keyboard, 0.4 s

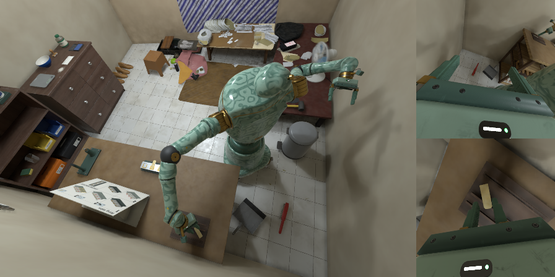R -230 1092 34, 31 93 -22, -83 14 -54, 29. L 625 920 677, -25 44 -86, -97 -14 21, 110. Base. Camera 1141, -13 87 47, 99 14 0

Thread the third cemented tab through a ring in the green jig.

R> d1 f15
